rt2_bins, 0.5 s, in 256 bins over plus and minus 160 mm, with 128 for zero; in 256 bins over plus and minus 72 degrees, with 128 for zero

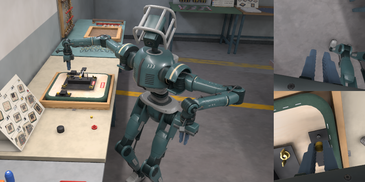R 192 -741 124, 0 0 -100, -71 -70 0, 15. L 295 453 187, -1 -1 -100, 11 -99 1, 14. Base. Camera 1181 964 1030, -63 -60 -50, -71 71 4

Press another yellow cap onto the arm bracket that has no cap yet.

0 131 125 110 128 128 128 255 128 128 128 128 128 128 222 128 128 128
